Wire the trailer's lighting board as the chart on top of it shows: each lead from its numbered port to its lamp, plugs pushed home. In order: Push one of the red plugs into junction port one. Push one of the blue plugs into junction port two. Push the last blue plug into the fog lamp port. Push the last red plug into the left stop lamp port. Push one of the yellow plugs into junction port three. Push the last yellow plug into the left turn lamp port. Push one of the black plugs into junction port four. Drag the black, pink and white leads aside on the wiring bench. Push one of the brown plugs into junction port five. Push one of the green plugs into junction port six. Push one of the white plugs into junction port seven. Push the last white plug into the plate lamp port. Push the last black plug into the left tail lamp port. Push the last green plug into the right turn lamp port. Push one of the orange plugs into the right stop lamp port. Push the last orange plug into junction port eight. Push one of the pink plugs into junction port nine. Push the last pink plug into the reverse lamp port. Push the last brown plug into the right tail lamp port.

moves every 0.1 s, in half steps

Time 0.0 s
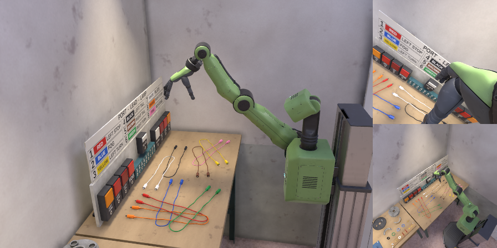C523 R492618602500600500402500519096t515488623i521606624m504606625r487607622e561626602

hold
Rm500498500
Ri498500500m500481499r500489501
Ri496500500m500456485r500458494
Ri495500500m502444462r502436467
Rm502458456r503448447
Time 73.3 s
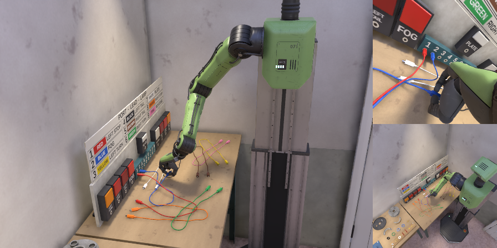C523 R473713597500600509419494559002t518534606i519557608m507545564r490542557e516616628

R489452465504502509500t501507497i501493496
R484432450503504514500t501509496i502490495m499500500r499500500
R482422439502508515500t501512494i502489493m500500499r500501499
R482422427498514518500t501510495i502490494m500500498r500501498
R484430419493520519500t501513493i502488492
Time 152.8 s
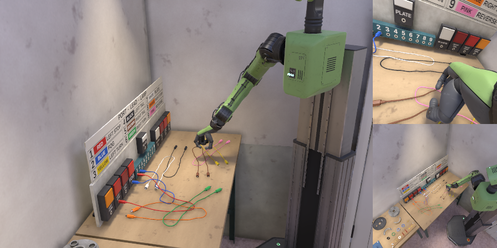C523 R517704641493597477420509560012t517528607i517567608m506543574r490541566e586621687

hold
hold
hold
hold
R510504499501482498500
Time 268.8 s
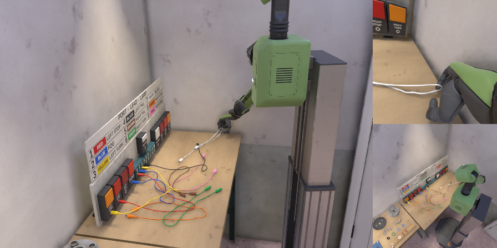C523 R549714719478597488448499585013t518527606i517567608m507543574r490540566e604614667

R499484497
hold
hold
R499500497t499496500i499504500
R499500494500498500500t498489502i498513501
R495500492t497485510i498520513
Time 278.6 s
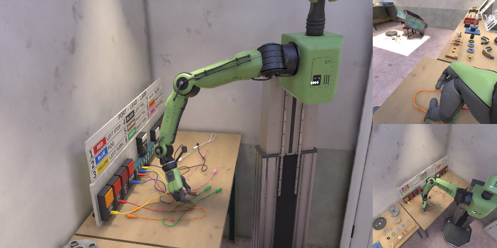C523 R498705538550586507489514402012t517528606i518567608m506543574r490540566e501598579

R496498526497496498500 B500500500
R489496555492494497500
R485496580489492498500
R484496594487490501500
R487504600484494507500
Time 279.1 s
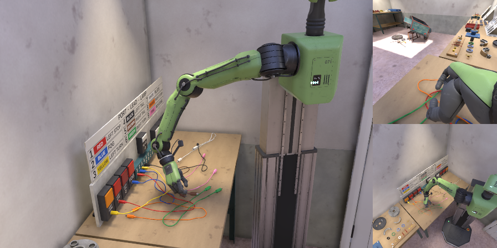C523 R495705553550586503495506400012t517528606i518567608m506543574r490540566e504602586

R493514595485498512500
R501530569490502515500
R507544542494506517500
R508542517499508513500
R506532501501506510500
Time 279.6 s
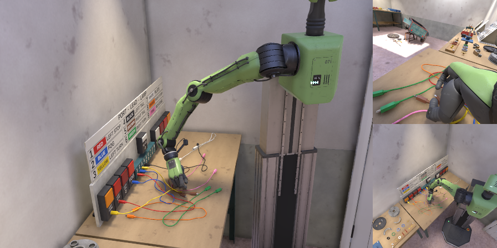C523 R495714569539592494492497400012t517528606i518567608m506543574r490540566e514612595

R504518498
hold
hold
hold
R511504497500498500500
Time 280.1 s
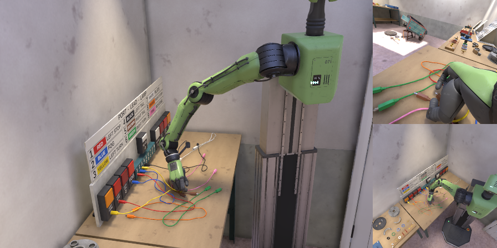C523 R496716569537593494492497400012t517528606i518567608m506543574r490540566e515613595

R523508498501494503500
R527518498500496507500
R524524499499498509500
R514526500499502509500
R504524500500504507500
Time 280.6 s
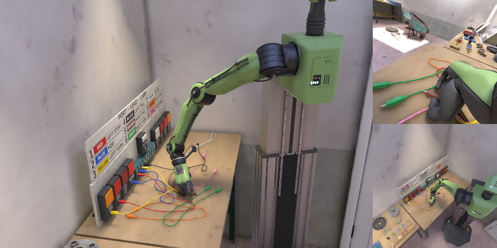C523 R501722569531595494494496400012t517528606i518567608m506543574r490540566e517614598

R501520498501504506500
R500514500502504504500
R500506500501502503500
R500502500
hold
Rt500499501
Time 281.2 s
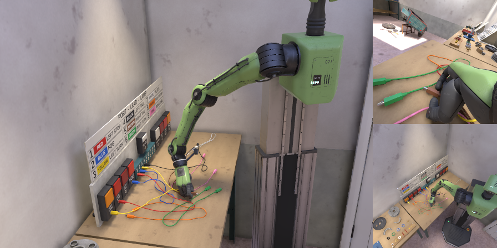C523 R501724569528596495492497400012t518528606i518567608m506543574r490540566e518616598

Rt500503501i500496500
R501504498t500504501i500495500
Ri501495500
Ri501495500
Rt499503501i500495500
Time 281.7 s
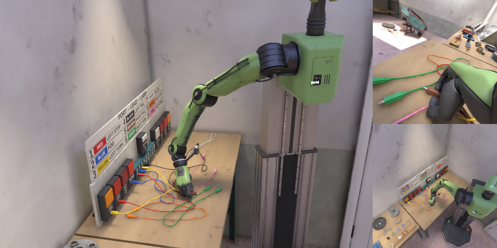C523 R500724569528596495492497400007t518530606i518561608m506543574r490540566e519616598

R502504497i500495500
Rt499503501i500495500
Rt499504501i500499500
Rt499502500i500497499
R502498497499500497500t499505498i501494497m500500498r500500498
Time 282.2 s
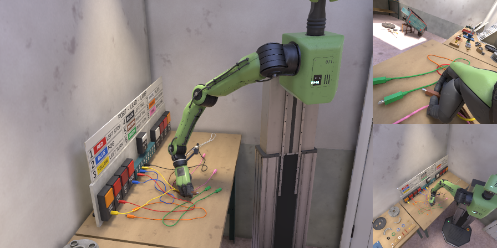C523 R500724569528596495492497400003t519532606i518558608m506543574r490540566e519616598

R502492497499498494500t500507497i502491495m500500497r500500497
R502480497498496492500t500508496i502491495m500500497
R501470498498494492500t500505498i501493497m500500497r500500497
R502466501499492490500t500503499i501496498m500500497r500500497
R500464500499492490500m500500497
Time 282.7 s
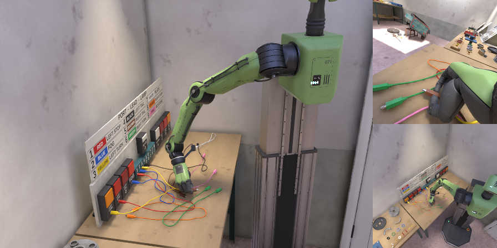C523 R501719569534594495496497400001t518533607i519556608m507544570r490541562e516612597

R500470500499494490500i501495498m500500497r500500497
R500478500500494493500m500500497
R500486500
R503494499m500501498r500501499
R503498499
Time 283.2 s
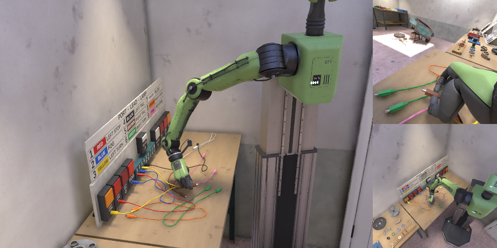C523 R501714569539592497500496400002t518533607i519556609m507544566r490541559e513609597

hold
R502498497499500497500t500504498i501494497
R513486482497500489500t500508496i501491495r500501499
R526470467495498478500t500510494i502489493m500500499
R538456451496496469500r500501498
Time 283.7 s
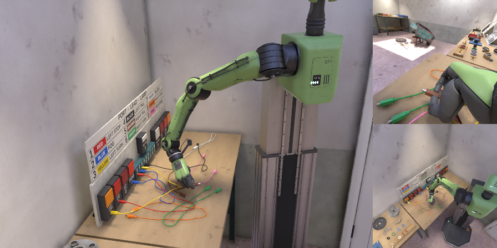C523 R504710565546588495500494400001t518533607i518556608m507545565r490542558e512607596

R550446439496496462500t501511494i502489493m500500498
R553444434497496460500t501512494i502488493
R556448434498496461500t501514492i502486491
R560452434503496464500t502516491i500484490
R564458432507498467500t503519489i501483489r500501499
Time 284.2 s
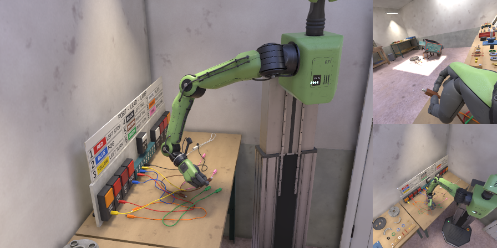C523 R520696547575567497502493400001t517534607i520555608m507544563r490543557e506603589

R568470429511502471500t503520488i503481486
R569480428515508476500t503522486i505479484m500501500
R570492430518512483500
R566500435518516490500
R556504448518518495500
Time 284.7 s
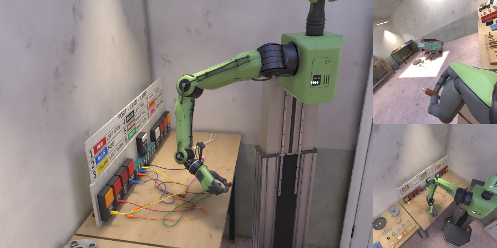C523 R539690528586551498493508401001t518534607i519555609m507545563r490544556e504602585

R543506461515516498500
R525504478509510501500
Rt503520487i505480485
Rt502516491i504484489m500500499r500500499
Rt501512494i503488492m500500498
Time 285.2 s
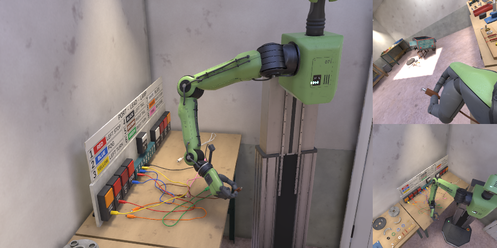C523 R545691523586550495486515402001t518534607i519555609m507545563r490544555e504603585

R500500500t501510495i503489493m500500499
hold
Rt501511494m500500501r500500501
B500500499
B501500494
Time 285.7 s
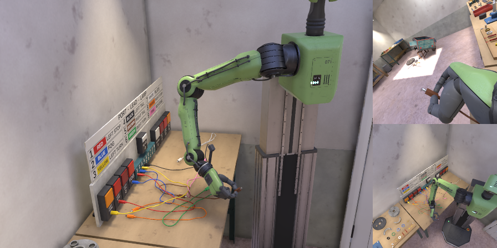C523 R545691523586550495486515402001t518534607i518555609m507545562r490544555e504603585

B502500487
B502500481
B503500475
B504500468
R499500502 B504500462
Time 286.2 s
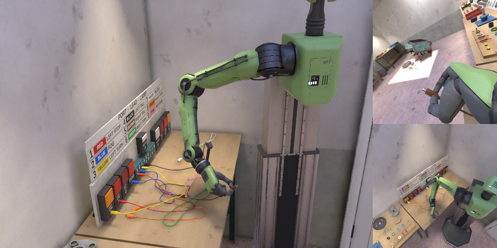C523 R541691527586550488478515404001t518534607i519555609m507545562r490544556e505603593

B505500457
B506500452
B507500446
B507500441
B507500437
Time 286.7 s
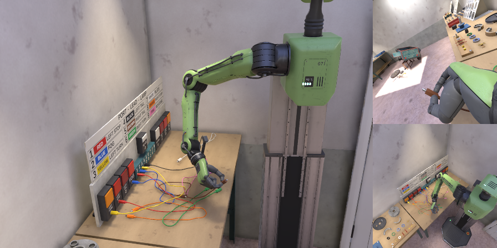C523 R532691540582550472460515410001t518534607i519555609m507545562r490544556e510603611

B508499433
B509499429
B509499426
B509499424
R502500501 B510499421
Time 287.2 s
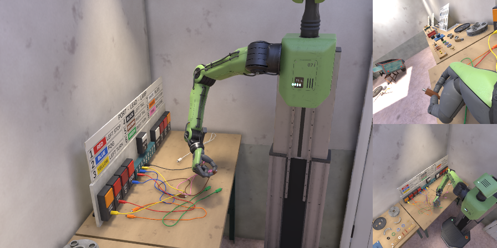C523 R525691560571550451437515424001t518534607i519555609m507545562r490544556e523603634

B510499419
B510499418
R500500500 B510499417
B510499416
B510499417
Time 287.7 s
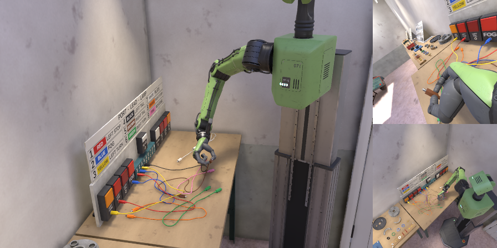C523 R523691585552550431416515448001t518534607i519555609m507545562r490544556e544603656

B510499418
B510499418
B509499419
Rt500510495i502488492 B509499422
B509499425
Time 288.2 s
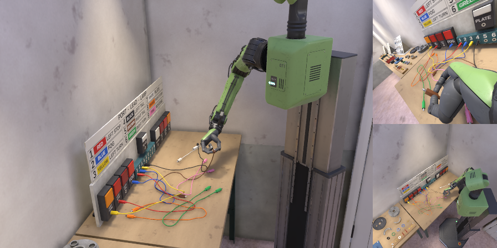C523 R529691608528550418404515476001t518534607i519555609m507545562r490544556e571603669

B509499428
B508499432
B508499436
B507499439
B506499444
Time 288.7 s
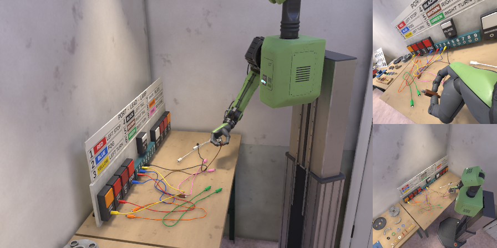C523 R539691625506550414401515502001t517534607i523555609m507545562r490544556e596603673

B506499449
Rt502511494 B506499455
R498500499 B505499460
B504499466
R498498499 B503499472
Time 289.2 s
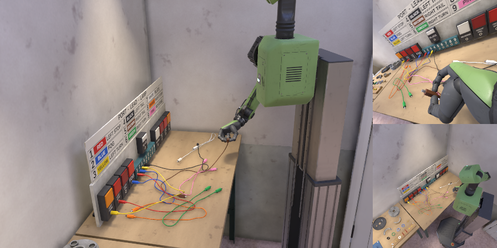C523 R548691635492550414403515518001t517534607i523555609m507545562r490544556e612603673

B502499478
B501499484
R499500497 B501499491
hold
hold
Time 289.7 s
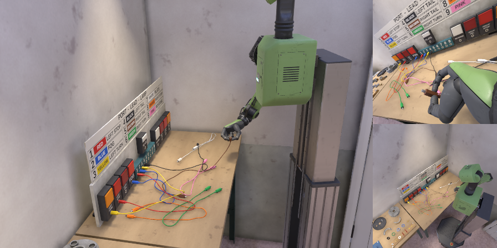C523 R551691637487550414404515523001t517534607i523555609m507545562r490544556e616603672

Rt503511494
hold
hold
B500500500
R490500496500502500500
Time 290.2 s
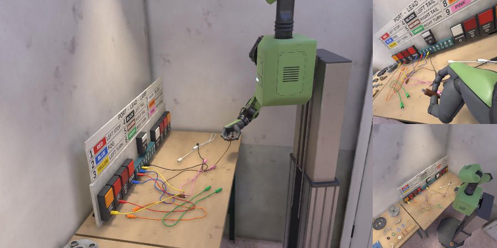C523 R551691637487550414404515523001t518534607i523555609m507545562r490544556e616603672

R464502489502508501500
R436504481506514501500
R410502474509522501500
R393500471507530500500t504513493i499487491
R386498471506540499500t504515492i499485489
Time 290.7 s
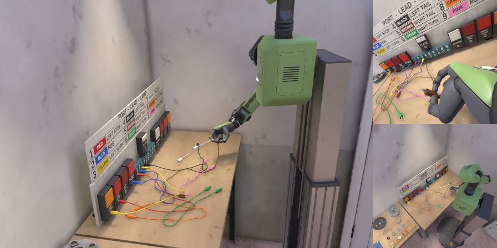C523 R531692632473554420409513539001t518534607i522555609m507545562r490544556e615611668

R387498474504546498500t504517490i501483487
R386500478500552493500t503519489
R387504481497558489500t503522486i504481485
R389508482493560481500t503523485i505480484
R392516484490560475500
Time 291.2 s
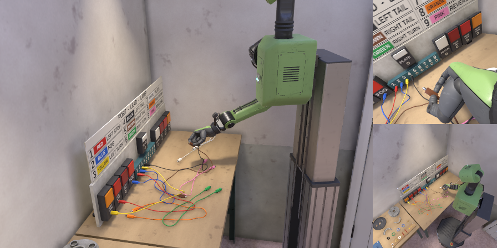C523 R499692627443557441441522578001t520534607i519555609m507545562r490544556e610636648

R395524486487556468500
R400532487485552460500
R405540490484548450500
R413544492486542444500
R424544493487534442500
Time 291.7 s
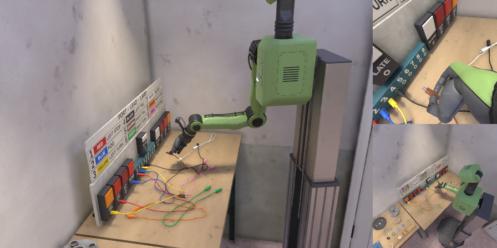C523 R473702624445573459496546589001t520534607i519555608m507545562r490544556e575654623

R435542495489528446500
R443534500491520459500
R452526505494512475500
R463518510497506489500
R472510511t502522486
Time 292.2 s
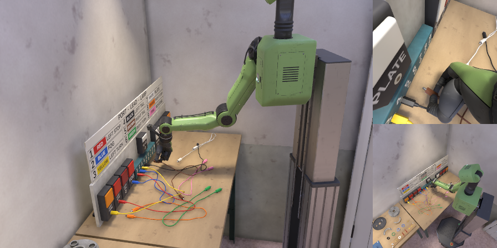C523 R458712623465585461526549583001t520534607i519555608m507545562r490544556e542646616

R483504508
Rt501519489i504482487
Rt500514492i503486490m500500499r500500499
Rt500510495i502489493
hold
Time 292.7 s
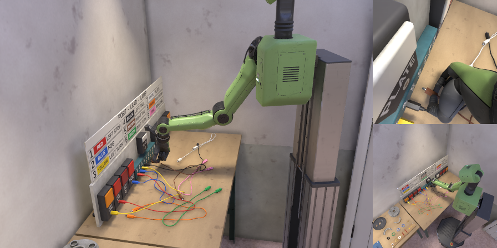C523 R456712624465585461526549583001t520534607i520555609m507545562r490544555e540645616

hold
hold
hold
R494504499500504500500i498489491m500500501r500500501
R488510497497508501500
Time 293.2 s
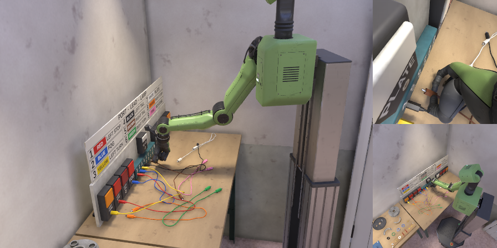C523 R456713624464585461527550582001t519534607i522555609m507545562r490544555e539644615

R484510495497508501500
R488508497497506501500i501489493
R492502497
R498500499500502500500
hold
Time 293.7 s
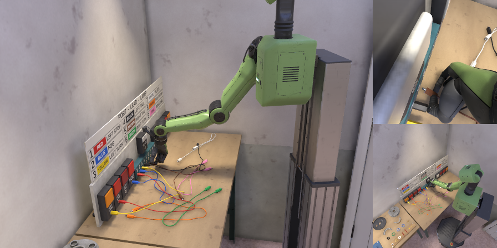C523 R453714623462584461531551580001t519534607i520555609m507545562r490544556e535642614

hold
R501498503503488507500
R502494504507478511500
R501496503505484510500
R496498502
